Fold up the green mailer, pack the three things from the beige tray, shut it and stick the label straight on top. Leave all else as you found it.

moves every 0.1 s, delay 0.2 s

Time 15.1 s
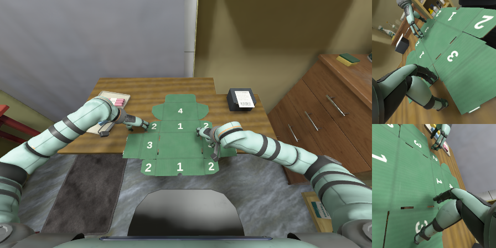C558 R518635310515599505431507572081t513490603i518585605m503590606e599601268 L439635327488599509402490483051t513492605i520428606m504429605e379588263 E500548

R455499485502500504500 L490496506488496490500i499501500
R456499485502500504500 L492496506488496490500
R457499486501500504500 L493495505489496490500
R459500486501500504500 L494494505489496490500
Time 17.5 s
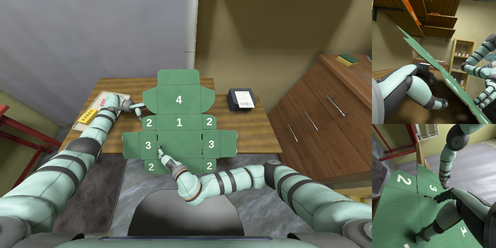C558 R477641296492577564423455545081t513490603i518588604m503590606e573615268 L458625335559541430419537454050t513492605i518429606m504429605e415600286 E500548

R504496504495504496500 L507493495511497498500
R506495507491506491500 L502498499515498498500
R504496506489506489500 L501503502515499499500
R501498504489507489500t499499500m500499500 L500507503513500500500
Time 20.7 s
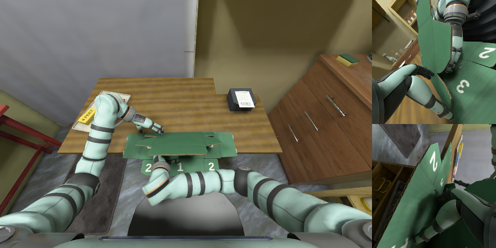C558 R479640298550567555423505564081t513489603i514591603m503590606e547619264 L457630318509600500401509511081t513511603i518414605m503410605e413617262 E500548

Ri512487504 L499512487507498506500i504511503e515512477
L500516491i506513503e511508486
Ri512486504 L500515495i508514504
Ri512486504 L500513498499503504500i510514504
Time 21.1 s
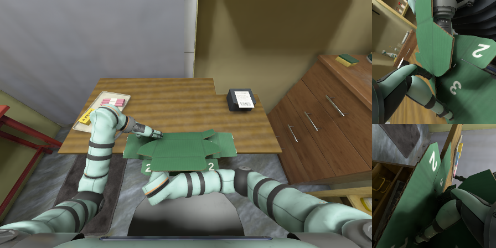C558 R478640298550567555423505564081t513489603i515591603m504590606e547619265 L456632314501599516400501504081t513511603i510412603m502410605e417623250 E500548

Ri513486504 Li512515504m502501500
hold
Ri513486504 Li513515504
Li514515504
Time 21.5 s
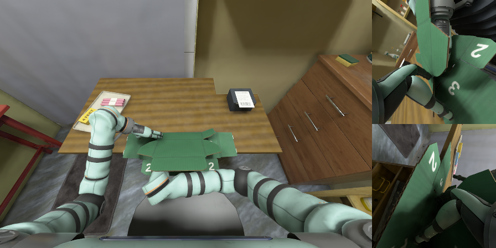C558 R479640298550567555423504564081t513489603i515590604m504590606e547619265 L456633314504598517400503505081t513511603i509412603m501410605e418624249 E500548

Ri514485504 Li515515504
Li516515504
Ri514484504
Li517516504
Lm502500500
Ri514483504 Li518516504
Li519516504
Li520517503
Ri514482504
hold
Li520517504
Ri514481504
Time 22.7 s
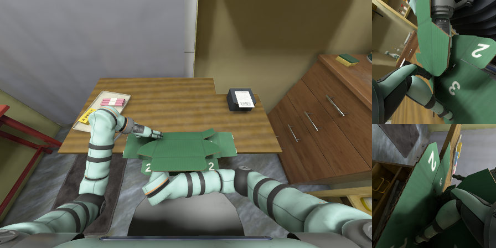C558 R479640298550567555424504564081t513489603i517590604m504590606e547619265 L456632314504598517400504504081t513511603i511411603m502410605e418624248 E500548

hold
hold
Ri515480504
hold
hold
hold
hold
Ri514479504
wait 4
Ri514478503
hold
hold
Ri514478504
hold
hold
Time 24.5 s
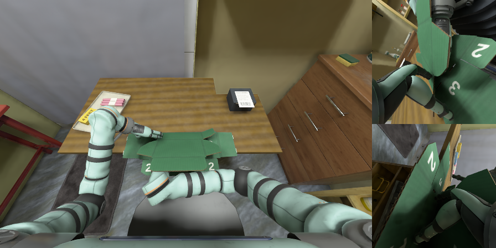C558 R478639298550567555423504564081t513489603i517590604m504590606e547619265 L456632314504598517400504504081t513511603i511411603m502410605e418624248 E500548

hold
Ri513477504
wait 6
Ri513477504
hold
hold
hold
Ri513476504
hold
hold
hold
hold
L501510499498503506500
L501502505492503504500
L500494513486503501500
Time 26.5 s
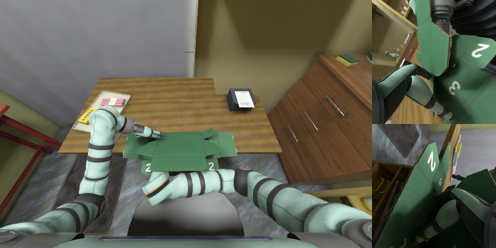C558 R478639298550567555423504564081t513489603i517589604m504590606e547619265 L456632314504599517400504504081t513511603i511411603m502410605e418624248 E500548

L499492521483503499500i516516502
L498494524483502497500i509513501
L498497525484500496500i503506500e499480535
Ri512476504 L499500524485499495500i499502500e505483530
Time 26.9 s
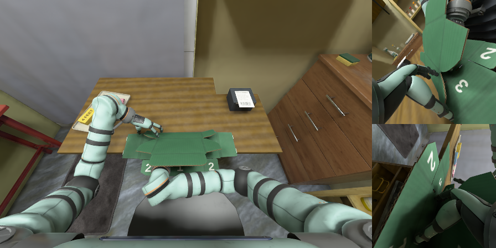C558 R478639298549567555423504564081t513489603i518589604m504590606e547619265 L456630320508600496400508504081t513511603i530425607m503410605e412618260 E500548

L500505521488499495500i495497501e508486525
L500508518491499496500i494492500
L501505511495500498500i494491499
Ri512477504 Li493488497
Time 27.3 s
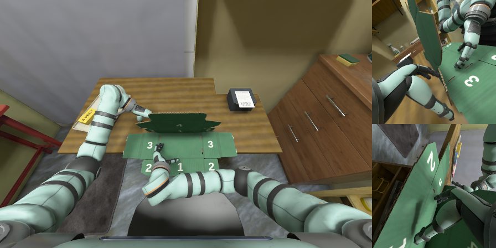C558 R478639298550567555423504564081t513489603i518589604m504590606e547619265 L456631329515596475401516500080t513511603i529426607m503410605e413610273 E500548

Li494490498
Li494493498
hold
Li498500500
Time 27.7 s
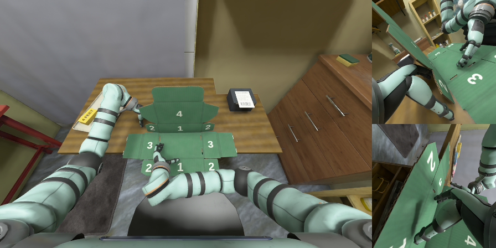C558 R478639298550567555423504564081t513489603i518588604m504590606e547619265 L456632331516595472401517500081t513511603i521412605m503410605e415609276 E500548

hold
Ri512478504 L502500500i500497499
hold
Ri513479504
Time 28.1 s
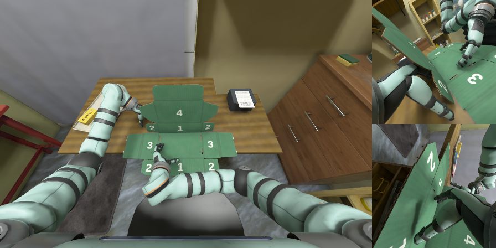C558 R478639298550567555423504564081t513489603i518588605m504590606e547619265 L456632331516595473401517500081t513511603i518412605m503410605e415609276 E500548

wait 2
Ri513480503
hold
Ri513481503
Ri513482503
Ri513483503
hold
Ri514484502
hold
Ri514484502
Ri514485502
hold
Ri514486502
Ri514486502
Ri514487502
Ri515488501
Ri515489501
Ri515490501
Ri516490501
Ri516491501
Ri516492501
Ri516492500
Ri516493500
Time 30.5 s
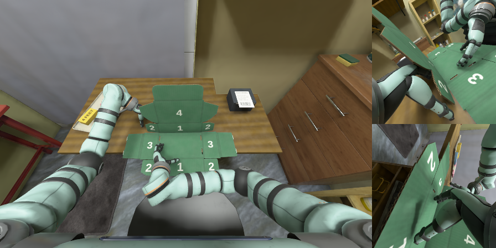C558 R478639298550567555423504564081t513489603i518588605m504590606e547619265 L456633332516595473401517500081t513511603i518411604m503410605e415609276 E500548

Ri517493500
Ri517494500
Ri517494500
Ri517495500
Ri517495500
Ri517495499
Ri518496499
Ri518496499
Ri518497499
Ri518497499
Ri518497499
Ri518497499
Ri518498499 L500499498
Ri518498498 L499498495
Ri518498498 L499496493
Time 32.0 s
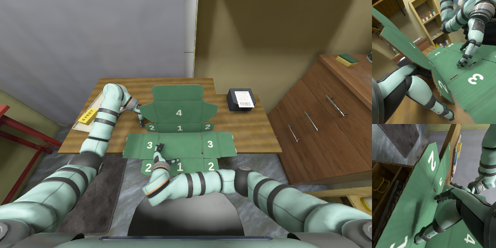C558 R479639298550567555423504564081t513489603i518590604m504590606e547619265 L456632332516595473401517500081t513511603i518411604m503410605e415609277 E500548

Ri518498498 L500496492
Ri519498498 L500497494
Ri519499498 L500499498
Ri519499498 L500500502i501500500
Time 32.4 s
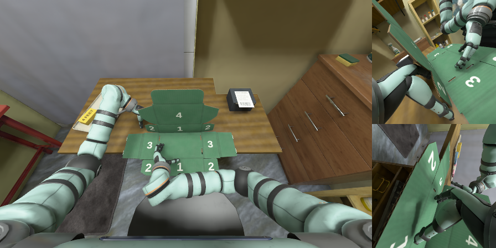C558 R479639298550567555423504564081t513489603i518590604m504590606e547619265 L456632329516595473401516500081t513511603i517411604m503410605e413610275 E500548

Ri519499498 L499501504
Ri519499498 L499501505
Ri519499498 L500500505
Ri519500498 L500500503
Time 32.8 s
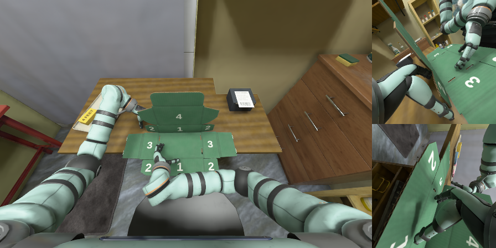C558 R479639298550567555424504564081t513489603i518590604m504590606e547619265 L456632329516595473401517500081t513511603i518411604m503410605e413609275 E500548

L500500501
hold
hold
Ri519500497
